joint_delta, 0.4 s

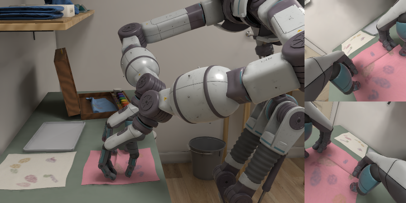R joints 94 8 -108 103 32 -83 107, 583 200 26, 0 0 -100, 100 1 0, 25, tips 21 35 153, 30 80 155, 6 81 154. L joints 63 77 -73 117 34 -43 57, 586 386 27, -1 0 -100, -100 8 1, 26, tips 21 -35 153, 30 -81 154, 6 -81 154. Torso joints 498. Base. Camera 591 1367 553, -10 -95 -29, -99 11 0

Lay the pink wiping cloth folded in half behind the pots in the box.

R500500500501500499500522t500489500i500511500m500510500 L499500500500500501500520t500510500i500490500m500490500 B500500500
